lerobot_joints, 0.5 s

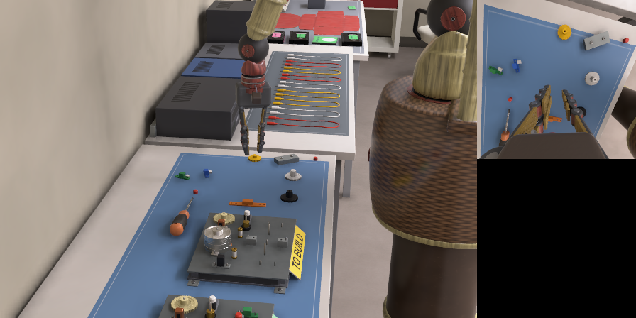R joints 1 24 45 91 2 21 60, 529 -3 112, -1 1 -100, -89 -46 0, 25. Torso joints 435. Base. Camera -22 1661 847, 31 -86 -41, -94 -34 0
{"j1.pos": 0.9, "j2.pos": 23.7, "j3.pos": 44.5, "j4.pos": 91.4, "j5.pos": 2.2, "j6.pos": 20.5, "j7.pos": 59.8, "grip.pos": 19, "t1.pos": 434.7, "forward.pos": 0.0, "left.pos": 0.0, "turn_left.pos": 0.0}

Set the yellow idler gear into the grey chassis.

{"j1.pos": 14.2, "j2.pos": 31.4, "j3.pos": 41.7, "j4.pos": 82.9, "j5.pos": -0.1, "j6.pos": 23.8, "j7.pos": 36.6, "grip.pos": 19, "t1.pos": 434.7, "forward.pos": -0.1, "left.pos": 0.0, "turn_left.pos": 0.0}
